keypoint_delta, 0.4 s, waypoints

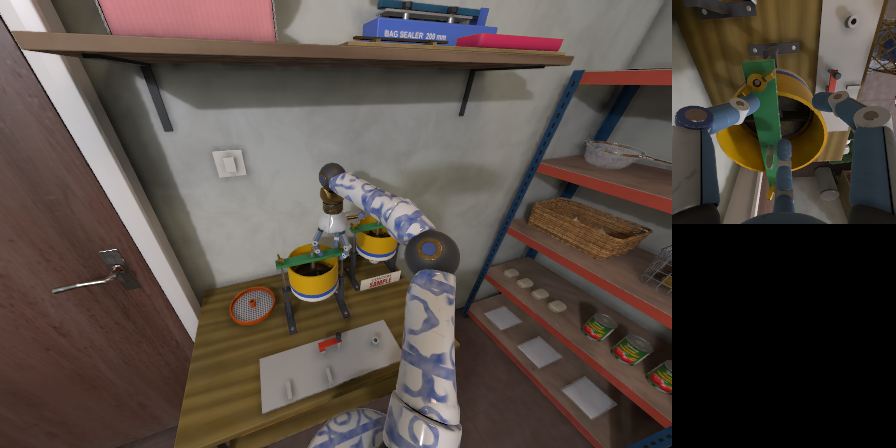R -8 471 586, 1 100 -1, -26 -1 -97, 63, tips 0 -37 146, 35 21 147, -35 21 147. Base. Camera 1622, 0 53 85, 100 0 0

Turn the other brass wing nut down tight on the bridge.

R536501497501500504499500495t500495501i500500500m500500500
